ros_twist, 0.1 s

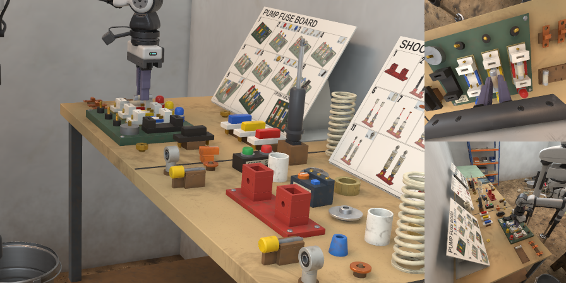R 633 -140 842, 0 0 -100, 57 82 0, 13. Base. Camera -728 -1085 1208, 84 46 -28, 50 -87 6

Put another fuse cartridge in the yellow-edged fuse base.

twist: {linear: {x: 0.000, y: 0.000, z: -0.030}, angular: {x: 0.00, y: 0.00, z: 0.00}}
gripper: {position: 0.000}
cmd_vel: {linear: {x: 0.000, y: 0.000}, angular: {z: 0.00}}
